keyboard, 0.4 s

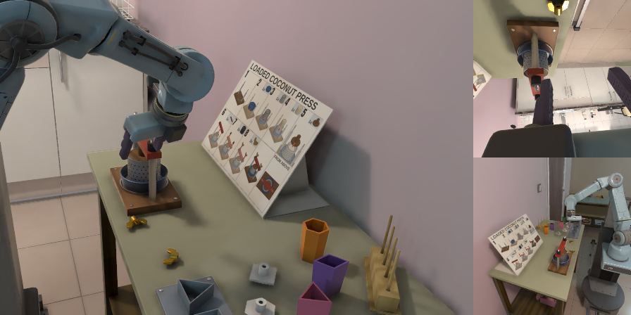R -130 406 854, -31 88 36, -75 0 -66, 63. Camera 612, 3 44 90, 100 -8 0

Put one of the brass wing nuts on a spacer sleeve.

> d1 f89 s10 i5 e6 j4
